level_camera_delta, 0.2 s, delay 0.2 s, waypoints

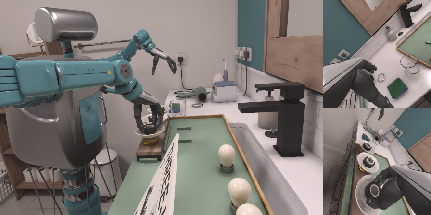R -66 256 671, 0 100 0, 70 0 71, 42, tips 16 18 124, 24 75 125, 6 76 125. L -3 141 1178, 0 100 0, -99 0 11, 96, tips 15 12 123, 21 -106 124, 4 -106 125. Base. Camera 368, -3 28 96, 100 9 0

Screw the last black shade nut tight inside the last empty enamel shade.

R500500500499567501486t502522496i499488498m500489497 L500500500 B500500500
